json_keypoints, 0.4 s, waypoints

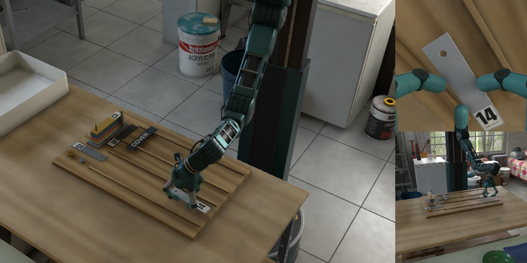R 611 -24 53, 0 0 -100, -31 95 0, 40, tips 0 -29 135, 26 15 137, -23 13 136. Base. Camera 1661 518 1326, -69 -34 -64, -46 89 3
{"arm": {"points": [610.7, -24.4, 172.8, 620.6, -52.9, 52.8, 601.8, 4.4, 52.8], "thumb": [0.0, -28.8, 135.5], "index": [25.9, 15.0, 137.0], "middle": [-23.0, 13.3, 136.0]}, "base": [0.0, 0.0, 0.000]}

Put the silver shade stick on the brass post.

{"arm": {"points": [611.7, -57.6, 181.0, 628.0, -63.9, 60.1, 629.5, -18.8, 66.6], "thumb": [0.0, -27.5, 134.8], "index": [18.6, 10.8, 133.5], "middle": [-18.6, 10.8, 133.7]}}
